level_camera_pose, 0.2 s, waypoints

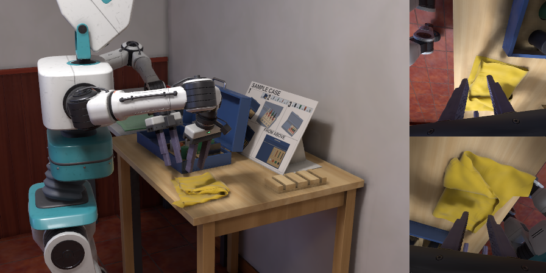R -32 655 1703, -20 96 22, -74 0 -67, 40. L -110 662 1777, 23 93 -28, 74 2 67, 39. Base. Camera 744, 0 31 95, 100 0 0
R492664676480596522426500433040 L473666694523593472574502567039 B500500500

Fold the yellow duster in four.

R498664683476596515449500414040 L471665697527595484550501587039 B499500500
